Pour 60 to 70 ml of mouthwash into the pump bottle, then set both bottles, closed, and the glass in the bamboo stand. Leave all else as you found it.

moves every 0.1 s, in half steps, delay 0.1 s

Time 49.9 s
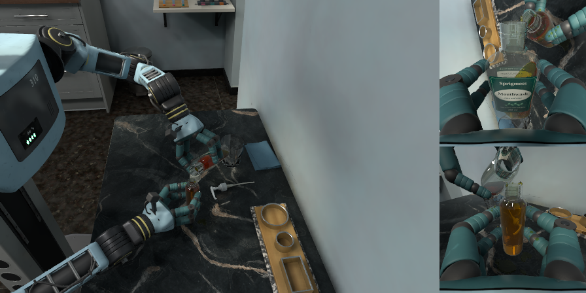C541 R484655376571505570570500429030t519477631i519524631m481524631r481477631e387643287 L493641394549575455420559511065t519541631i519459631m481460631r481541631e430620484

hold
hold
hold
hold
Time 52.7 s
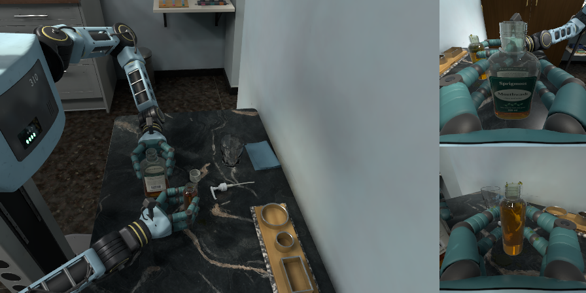C541 R482655372571504570570499429030t519477631i519524631m481524631r481477631e388639282 L456651395515509402401500485065t519541631i519459631m481460631r481541631e415602503

L488534500
L496526500
L498516500
hold
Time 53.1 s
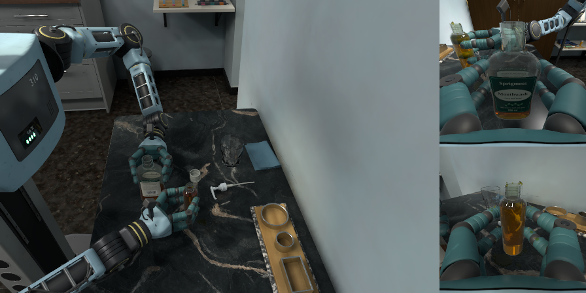C541 R482655372571504570570499429030t519477631i519524631m481524631r481477631e388639282 L453656395507511401400500493065t519541631i519459631m481460631r481541631e420601501

hold
Lt500483498i500526496m500526496r500475496
Lt500492499i500512499m500512499r500488499
L500502502t500501500i500499500m500499500r500501500
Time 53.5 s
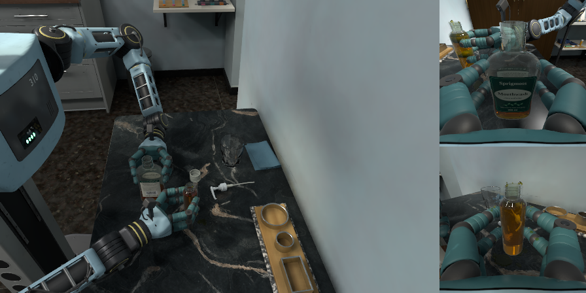C541 R482655372571504570570499429030t519477631i519524631m481524631r481477631e388639282 L453657395507511401400500493066t519541631i519459631m481460631r481541631e420602500

L498500506t500503500i500497500m500497500r500503500
L498498516t500504500i500496500m500496500r500504500
L498494528500500500500t500511500i500489500m500488500r500512500
L500482550494498502500i500489500r500510500
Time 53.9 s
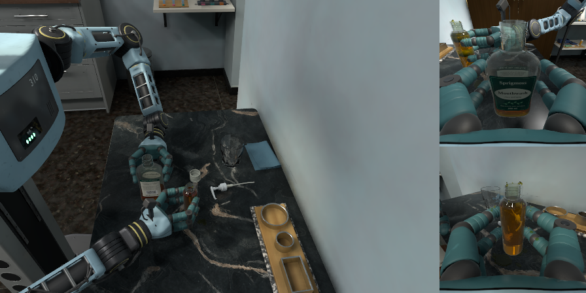C541 R482655372571504570570499429030t519477631i519524631m481524631r481477631e388639282 L453657396507511401400500493073t519545631i519456631m481456631r481544631e420601501

L504464562482496504500i500492500m500492500r500507500
L520434552458490512500t499502500i500497500
L540404534432486520500
L554386520414486528500
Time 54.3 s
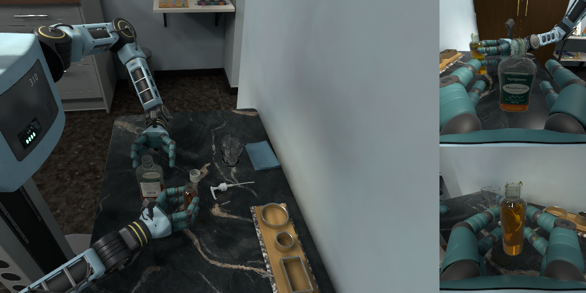C541 R482655372571504570570499429030t519477631i519524631m481524631r481477631e388639282 L455648406511496401401494490091t519554631i519447631m481447631r481553631e414598504

R498500498 L560384518406488532500
L562392522404494536500
L562400526404498538500e544542462
L560412530404502542500e544542458
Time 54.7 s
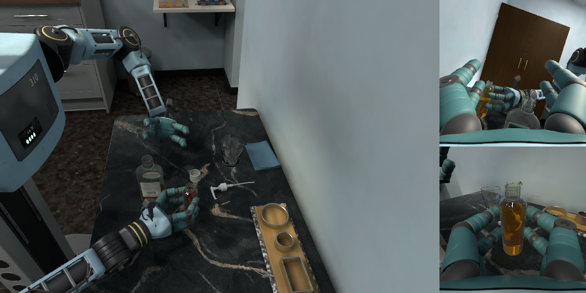C541 R482655372571504570570499429030t519477631i519524631m481524631r481477631e388639282 L466627410522448417405469495090t518553631i519447631m481447631r481553631e418604501

L558424530406504546500
L556438532408506550500
L554452532410508552500
L552466532414510556500
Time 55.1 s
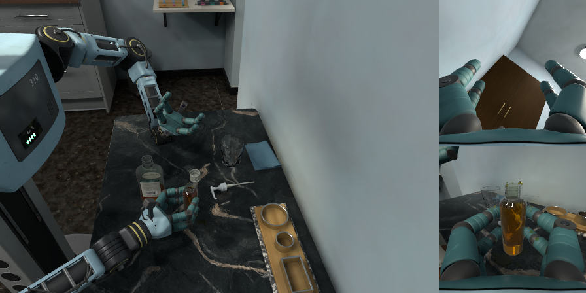C541 R482655372571504570570499429030t519477631i519524631m481524631r481477631e388639282 L477614416539420454418447522090t518553631i519447631m481447631r481553631e424611495

L550478532416510560500
L546494528420510566500e504518486
L544508524422508570500
L540524518426506572500
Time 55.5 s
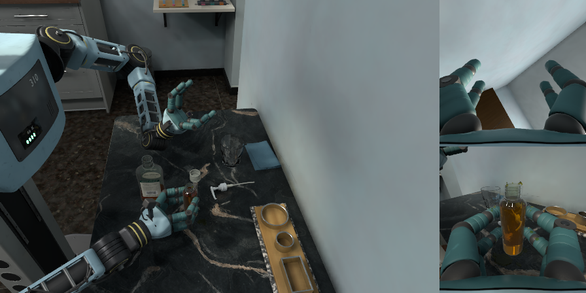C541 R482655372571504570570499429030t519477631i519524631m481524631r481477631e388639282 L487610423566426490442441556090t518553631i519447631m481447631r481553631e425615491

L536536512430502576500
L532546506434500580500
L528554498438498582500
L526562490440496584500e512508484
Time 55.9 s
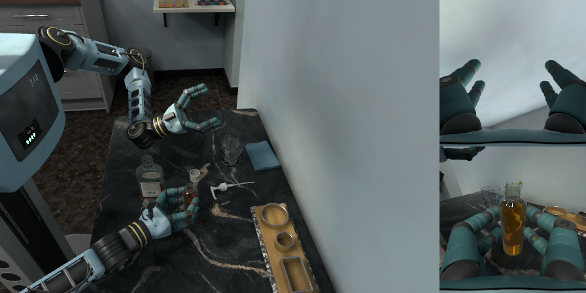C541 R482655372571504570570499429030t519477631i519524631m481524631r481477631e388639282 L495618426592464514469450580090t518553631i519447631m481447631r481553631e425618490

L524568484444494586500e520506478
L520572474448490588500e528508468
L516574468452488590500
L514574460456484592500
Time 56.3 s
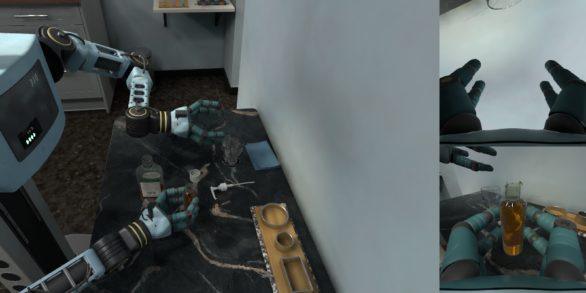C541 R482655372571504570570499429030t519477631i519524631m481524631r481477631e388639282 L500631423595521521486468594090t518553631i519447631m481447631r481553631e428620486

L512574456458482592500
L510572452460480592500
L508570448460480592500
L506564446462480592500
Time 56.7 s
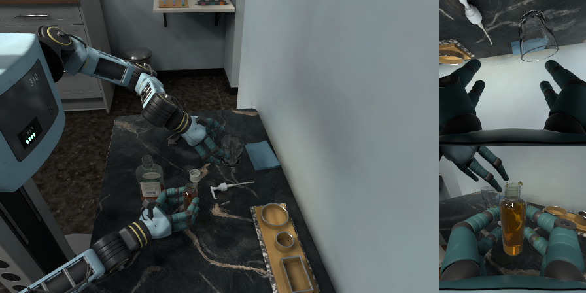C541 R482655372571504570570499429030t519477631i519524631m481524631r481477631e388639282 L502646416566573519487486598090t518553631i519447631m481447631r481553631e435623475

L504556444464480588500
L502546450470482576500
L500536458476484562500
L498526470484488544500
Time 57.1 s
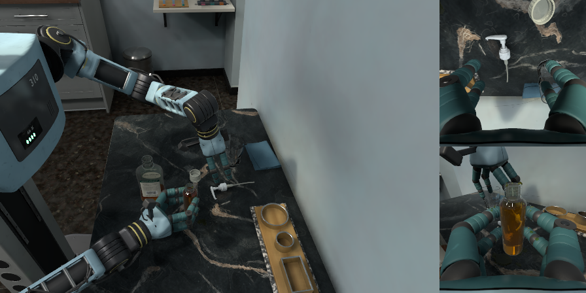C541 R482655372571504570570499429030t519477631i519524631m481524631r481477631e388639282 L503657406519598506479498598090t518553631i519447631m481447631r481553631e442624459

L498518480488492530500
L498510490494496516500
hold
hold
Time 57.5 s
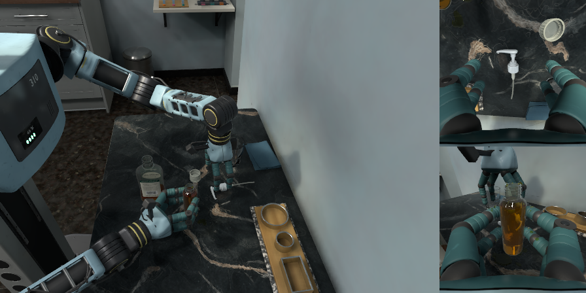C541 R482655372571504570570499429030t519477631i519524631m481524631r481477631e388639282 L502660402500600500474500597090t518553631i519447631m481447631r481553631e445622450

hold
hold
hold
L500498502
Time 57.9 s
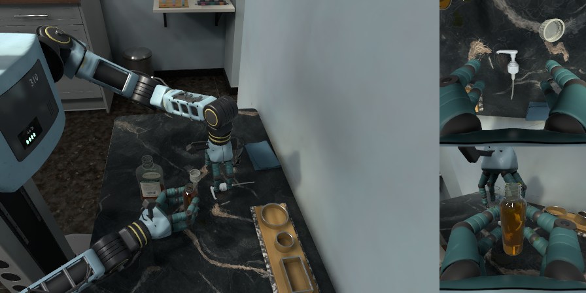C541 R482655372571504570570499429030t519477631i519524631m481524631r481477631e388639282 L502660402500600500474500597090t518553631i519447631m481447631r481553631e445622450

hold
hold
L498498502
hold
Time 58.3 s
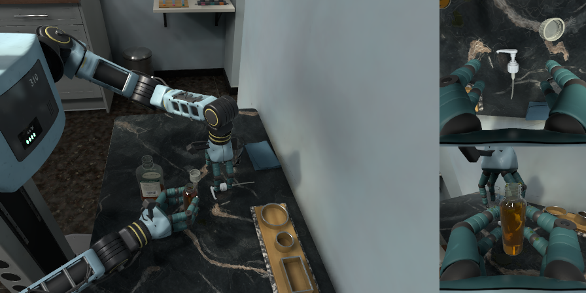C541 R482655372571504570570499429030t519477631i519524631m481524631r481477631e388639282 L502660402500600500474500597090t518553631i519447631m481447631r481553631e445622450

hold
L498512502
L498526502
L496544502498498500500
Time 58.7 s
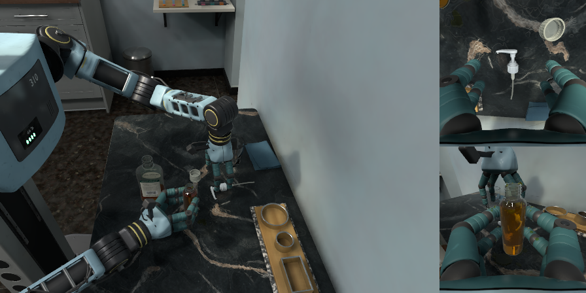C541 R482655372571504570570499429030t519477631i519524631m481524631r481477631e388639282 L502661402500600500474500597090t518553631i519447631m481447631r481553631e445622450

L496556502
L496554502
L496546500
L496534500
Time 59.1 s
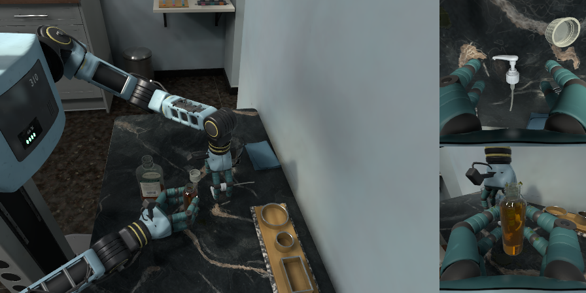C541 R482655372571504570570499429030t519477631i519524631m481524631r481477631e388639282 L502671402500600500474500596090t518553631i519447631m481447631r481553631e443625450

L496526500
hold
L498506502
hold
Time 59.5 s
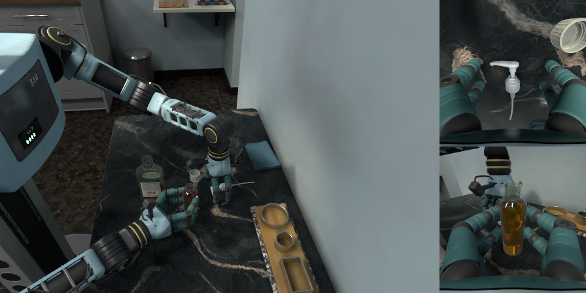C541 R482655372571504570570499429030t519477631i519524631m481524631r481477631e388639282 L502675402500600500474500596090t518553631i519447631m481447631r481553631e442626450

hold
hold
Lm500514500r500485500
Lm500523501r500477501
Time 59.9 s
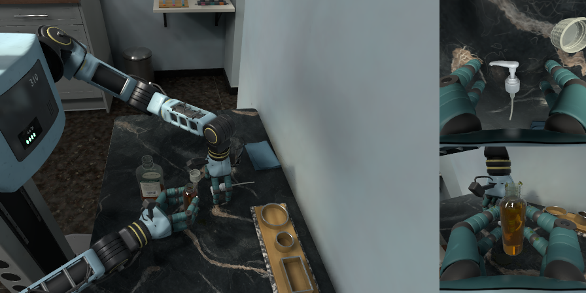C541 R482655372571504570570499429030t519477631i519524631m481524631r481477631e388639282 L502675402500600500474500596090t518553631i519447631m481447631r481553631e442626450

Lm500520501r500480501
Lm500516501r500484501
L498500500m500515501r500485501
Lm500514500r500486500
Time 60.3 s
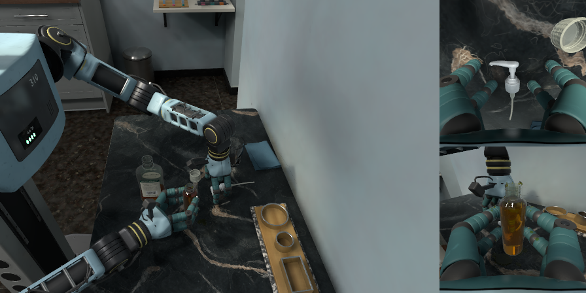C541 R482655372571504570570499429030t519477631i519524631m481524631r481477631e388639282 L502675402500600500474500596090t518553631i519447631m481469633r481531633e442626450

Lm500515499r500485499
Lm500515498r500485498
Lm500513498r500488498
Lm500515497r500485497
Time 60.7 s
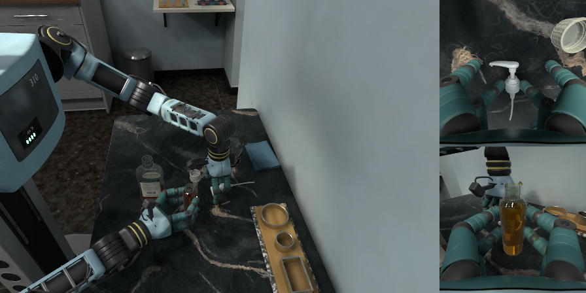C541 R482655372571504570570499429030t519477631i519524631m481524631r481477631e388639282 L502675402500600500474500596090t518553631i519447631m481482633r481518633e442626450

Lm500516496r500484496
hold
Lm500515496
L498498502
